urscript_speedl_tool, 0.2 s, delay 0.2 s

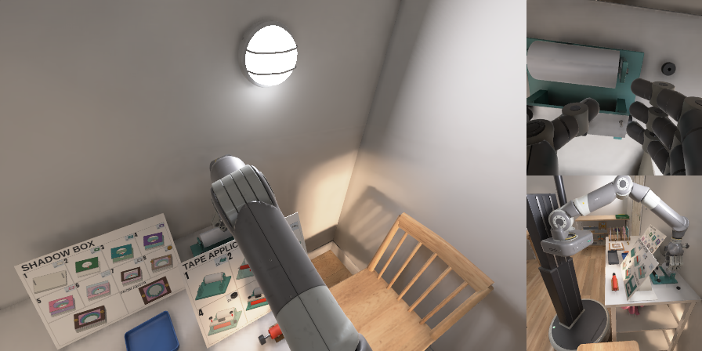R -128 809 670, -1 100 0, 84 0 54, 36, tips 0 -31 176, 30 28 178, 0 29 178, -30 28 178. Base. Camera 938, 0 64 77, 100 0 0

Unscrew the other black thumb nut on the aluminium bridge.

speedl(in_tool([-0.120, -0.147, 0.000, 0.02, 0.02, 1.62]), a=5)
rq_move(195)
set_thumb([0.000, 0.000, 0.000])
set_index([0.000, 0.000, 0.000])
set_middle([0.000, 0.000, 0.000])
set_ring([0.000, 0.000, 0.000])
set_base([0.000, 0.000, 0.00])
